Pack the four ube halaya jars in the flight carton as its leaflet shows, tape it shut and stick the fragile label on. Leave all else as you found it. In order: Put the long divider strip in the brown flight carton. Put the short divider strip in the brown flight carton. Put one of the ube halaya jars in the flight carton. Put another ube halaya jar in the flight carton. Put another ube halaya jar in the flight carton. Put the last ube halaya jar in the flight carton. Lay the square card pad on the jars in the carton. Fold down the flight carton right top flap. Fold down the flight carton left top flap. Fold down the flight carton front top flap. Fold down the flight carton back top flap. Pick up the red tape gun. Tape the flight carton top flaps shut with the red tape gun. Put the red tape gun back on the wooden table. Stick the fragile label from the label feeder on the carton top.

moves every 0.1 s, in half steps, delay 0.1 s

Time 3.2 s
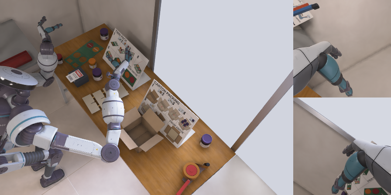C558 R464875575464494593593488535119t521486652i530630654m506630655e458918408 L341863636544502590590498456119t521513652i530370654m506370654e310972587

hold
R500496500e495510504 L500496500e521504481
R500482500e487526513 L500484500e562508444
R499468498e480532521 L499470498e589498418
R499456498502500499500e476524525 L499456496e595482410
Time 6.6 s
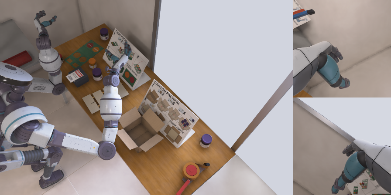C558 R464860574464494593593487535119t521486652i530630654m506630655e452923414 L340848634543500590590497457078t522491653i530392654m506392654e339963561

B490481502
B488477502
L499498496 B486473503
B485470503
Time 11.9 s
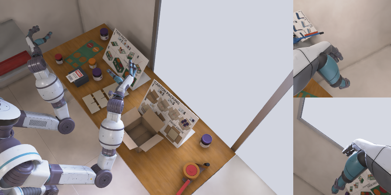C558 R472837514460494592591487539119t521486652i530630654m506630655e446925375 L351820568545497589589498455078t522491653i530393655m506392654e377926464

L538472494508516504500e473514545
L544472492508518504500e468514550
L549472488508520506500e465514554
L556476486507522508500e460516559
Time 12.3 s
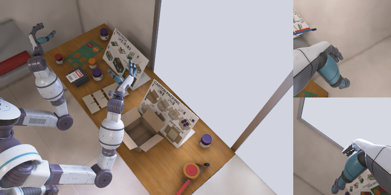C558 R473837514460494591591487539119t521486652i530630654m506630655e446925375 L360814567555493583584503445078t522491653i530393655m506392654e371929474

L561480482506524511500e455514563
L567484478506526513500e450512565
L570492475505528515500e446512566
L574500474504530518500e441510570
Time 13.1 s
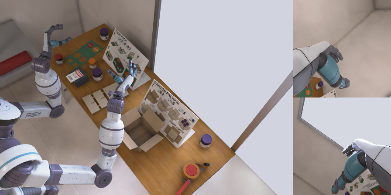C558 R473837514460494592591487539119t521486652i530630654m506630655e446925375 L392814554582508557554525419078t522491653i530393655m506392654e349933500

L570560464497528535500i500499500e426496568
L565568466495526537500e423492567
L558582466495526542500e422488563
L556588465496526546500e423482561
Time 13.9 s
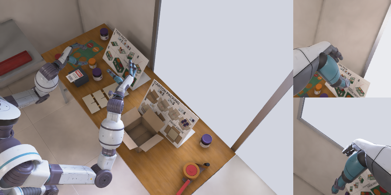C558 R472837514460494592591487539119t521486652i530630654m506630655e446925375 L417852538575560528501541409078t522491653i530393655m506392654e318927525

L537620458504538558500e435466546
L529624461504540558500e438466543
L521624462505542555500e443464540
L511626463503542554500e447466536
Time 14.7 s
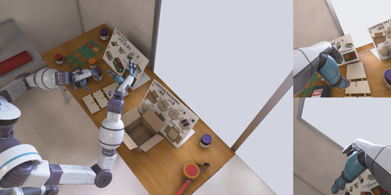C558 R473837514460494592591487539119t521486652i530630654m506630655e446925375 L421900524526596508433524429078t522491653i530393655m506392654e297914540

L477576487494524527500e465478516
L477562488495520523500e471482514
L480550492495516518500e478484509
L484536495496512514500e484488507
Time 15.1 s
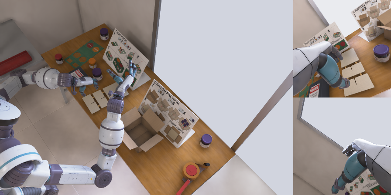C558 R472837514460494592591487539119t521486652i530630654m506630655e446925375 L415917521506600503419506442078t522491653i530393655m506392654e291910542

L488524496497508509500e489492504
L493512498e494496502
hold
hold
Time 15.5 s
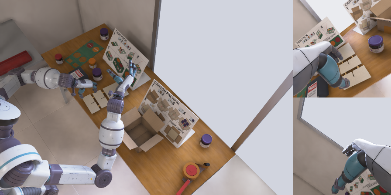C558 R472837514460494591591487539119t521486652i530630654m506630655e446925375 L413920520502600501417502444078t522491653i530393655m506392654e289909543

hold
hold
Le496480512
Le491456524
Le488442529
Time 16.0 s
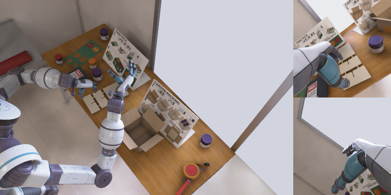C558 R473837514460494592591487539119t521486652i530630654m506630655e446925375 L413920520502600502417502444078t522491653i530393655m506392654e288905545

Le488442527
Le489442525
Le491444524
Le492444521
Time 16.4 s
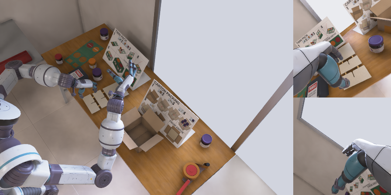C558 R472837514460494591591487539119t521486652i530630654m506630655e446925375 L413920520502600502417502445078t522491653i530393655m506392654e286893551

Le494446519
Le495444516
Le495446516
Le496450514
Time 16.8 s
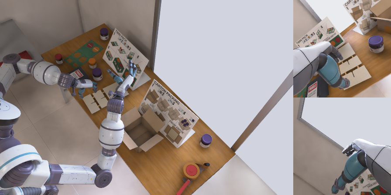C558 R472837514460494591591487539119t521486652i530630654m506630655e446925375 L413920520501600502417502445078t522491653i530393655m506392654e286881554

Le498450513
hold
hold
hold
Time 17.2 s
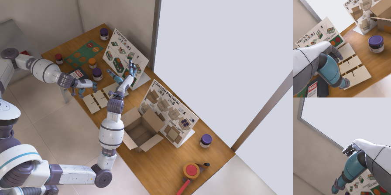C558 R473837514460494591591487539119t521486652i530630654m506630655e446925375 L413920520501600502417502445078t522491653i530393655m506392654e286875556

hold
hold
L500528500
L500558500e494518496
L498576501
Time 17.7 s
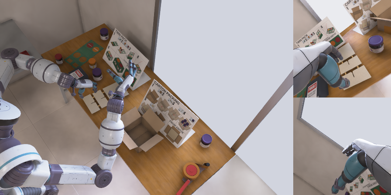C558 R472837514460494591591487539119t521486652i530630654m506630655e446925375 L413924520502600501417502445078t522491653i530393655m506392654e285877556

L498568501
L499544498
hold
L500500500
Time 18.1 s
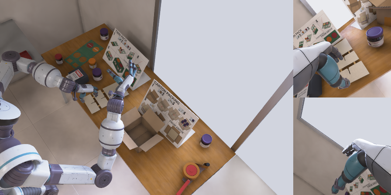C558 R473837514460494592591487539119t521486652i530630654m506630655e446925375 L413935520502600501417502445078t522491653i530393655m506392654e284881554

hold
L498506501
L496538501
L492570502498502501500e489522493
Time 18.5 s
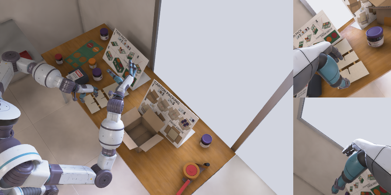C558 R472837514460494591591487539119t521486652i530630654m506630655e446925375 L413936520502600501417502445078t522491653i530393655m506392654e284882554

L490580501e487524492
L492566502e489522493
L496550501
L497536499
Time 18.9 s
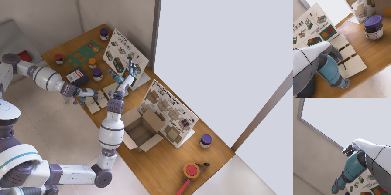C558 R472837514460494592591487539119t521486652i530630654m506630655e446925375 L411951520501600500416501445078t522491653i530393655m506392654e282887553

L497520497
L492508494
L489502493
L489502493i500501500m500501500
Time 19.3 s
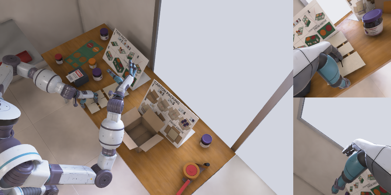C558 R473837514460494591591487539119t521486652i530630654m506630655e446925375 L411954520502600501416502445079t522491653i530392655m506392654e281888552

L496506499
L503508503
L505514503
L503518501
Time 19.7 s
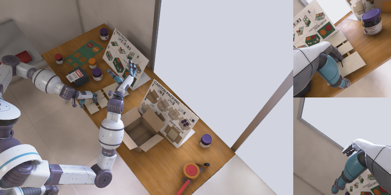C558 R472837514460494592591487539119t521486652i530630654m506630655e446925375 L410955519502600501416502445078t522491653i530393655m506393654e281889552

hold
L500502500
hold
hold
L500500500
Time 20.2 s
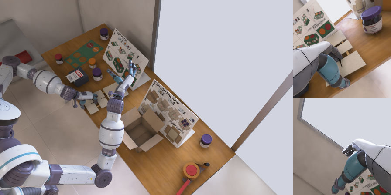C558 R472837514460494591591487539119t521486652i530630654m506630655e446925375 L410957519502600501416502445078t522491653i530393655m506393654e281890552

L500498500
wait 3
Lt500496500i500503500m500503500
Lt500493500i500507500m500507500
Lt500490500i500510500m500510500
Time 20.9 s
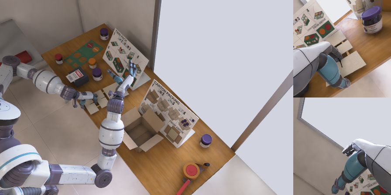C558 R473837514460494591591487539119t521486652i530630654m506630655e446925375 L410957520501600501416501445075t522490653i530394655m506394654e281890552

Lt500489500i500511500m500511500
Lt499500500i501500500m500499500
Lt500495500i500501500m500499500
Lt500489499i500503499m500500499
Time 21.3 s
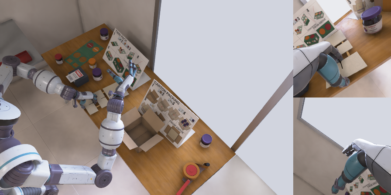C558 R472837514460494591591487539119t521486652i530630654m506630655e446925375 L410957520501600501416501445067t522487653i530400655m506399655e281890552

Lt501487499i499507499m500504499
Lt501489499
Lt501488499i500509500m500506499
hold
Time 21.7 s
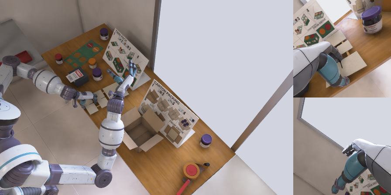C558 R473837514460494591591487539119t521486652i530630654m506630655e446925375 L410957520501600501416501445066t522485653i529399654m506399654e281890552

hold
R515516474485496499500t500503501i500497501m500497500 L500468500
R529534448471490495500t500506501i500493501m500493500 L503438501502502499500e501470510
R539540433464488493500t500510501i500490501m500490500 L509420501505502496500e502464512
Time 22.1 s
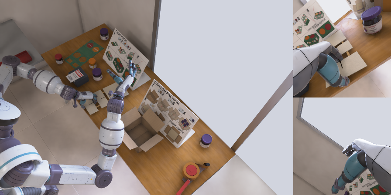C558 R474839511459500591590489541119t522488652i530628654m506629654e451920367 L410953520502600500416502445060t522482653i530402655m506401654e281887553

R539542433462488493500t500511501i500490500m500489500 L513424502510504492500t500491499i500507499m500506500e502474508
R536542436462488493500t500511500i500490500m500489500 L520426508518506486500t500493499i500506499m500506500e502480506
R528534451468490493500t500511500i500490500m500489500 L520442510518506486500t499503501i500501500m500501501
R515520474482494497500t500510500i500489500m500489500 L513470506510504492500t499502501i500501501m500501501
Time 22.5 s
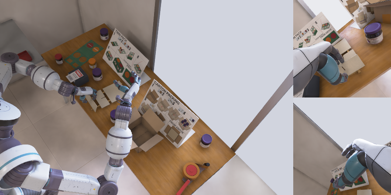C558 R481849497452524584586497550093t522501654i530614655m506615654e460908349 L414937521510599510415513449038t523469652i530412654m506409654e281882554

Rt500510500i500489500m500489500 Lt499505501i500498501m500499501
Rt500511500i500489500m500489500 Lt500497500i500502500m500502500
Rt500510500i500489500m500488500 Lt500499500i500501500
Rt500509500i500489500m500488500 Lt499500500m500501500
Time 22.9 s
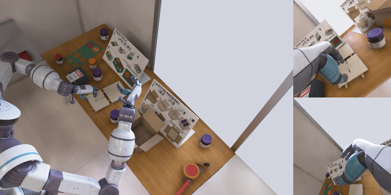C558 R482850495450528582585499552067t522514653i530601655m506602655e460906348 L415935522511599512415516450042t522472653i530411654m506408655e281882554

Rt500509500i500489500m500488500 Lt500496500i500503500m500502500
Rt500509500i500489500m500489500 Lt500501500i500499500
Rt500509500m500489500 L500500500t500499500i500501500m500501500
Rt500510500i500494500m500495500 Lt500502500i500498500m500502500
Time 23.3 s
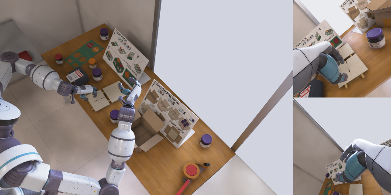C558 R482850495450528582585499552042t522524654i530587655m506587655e460906348 L415935521511599512415516450039t522471653i530413654m506410654e281882554

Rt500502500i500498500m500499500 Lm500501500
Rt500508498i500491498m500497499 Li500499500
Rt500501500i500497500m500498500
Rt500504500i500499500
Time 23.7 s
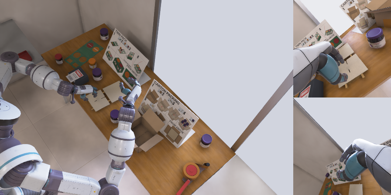C558 R482850495450528582585499552029t522532653i530580654m506582654e460906348 L415935521511599512415516450040t521472653i530412654m506411654e281882554

Rt500508498i500496499m500498499
Rt499500500i500501500m499500500 L503512503497498503500t500498500i500503500m500503500
Rt499500500m499500500 L511536509492496507500t500494500i500507500m500507500
Rt500497501m500501501 L518554515487496511500t500491500i500510500m500510500
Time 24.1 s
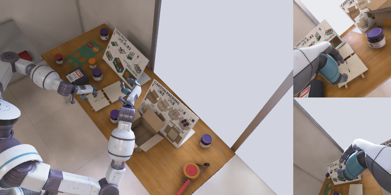C558 R482850495450528582585499552025t521535653i530580654m505581654e460906348 L416938522509599510415513449035t522470653i530414655m506414654e283883554

L520560517485496511500t500499500i500501500m499500500
L517550513488496508500t500495499i500503499m500501499
L509538508493496504500t500501500i500502500m500502500e514508498
R499500498 L503526503497498503500t500497500i500504500
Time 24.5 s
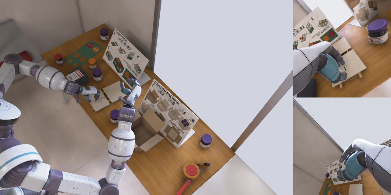C558 R482851495450528582585499552026t521534653i530581654m506582655e460906348 L419948524502600502416503446027t522465653i530419654m506417654e287886553

L501520502t500498501i500503501m500504501
L500516500i500502500
L500516500t499500500m500501500
L500514500t500495499i500505499m500503499
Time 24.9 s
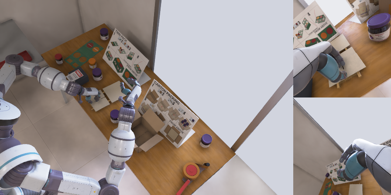C558 R482851495450528582585499552026t521534653i530581654m506582655e460906348 L419952525501600501416502446020t522463653i530423655m506422655e287888553

Lt500499500i500501500m500501500
Lt500495499i500502499m500502499
Lt500500501i500498500m500499500
Li500497501
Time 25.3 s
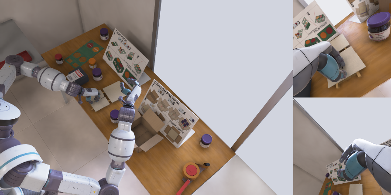C558 R482851495450528582585499552026t521534653i530581654m506582655e460906348 L419953525502600501416502446015t522460653i530426654m506424654e287888552

Li500496502
L497504499t500501500
L492504496i501495501
L489506493i501495501
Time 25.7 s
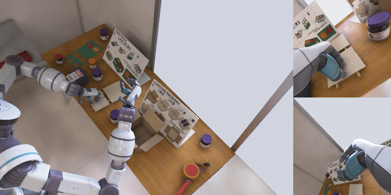C558 R482850495450528582585499552026t521534653i530581654m506582655e460906348 L419952524502600501416502446017t521461654i530424654m506423654e287888552

L487506492
L486506490
L486508490i500501500
L487508492i500501500
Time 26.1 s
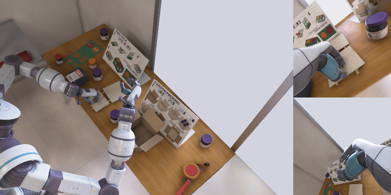C558 R482851495450528582585499552026t521534653i530581654m506582655e460906348 L416953523502600501416502446019t521461653i530420655m506423654e285888552

L485508492
L484508490i499503500
L484508490
L485508492i499504499
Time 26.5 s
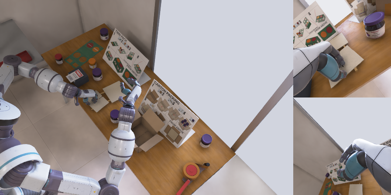C558 R482851495450528582585499552026t521534653i530581654m506582655e460906348 L414953521503600501416503446019t521461653i530420655m506423654e283888552

L490508495
Li500504499
hold
hold
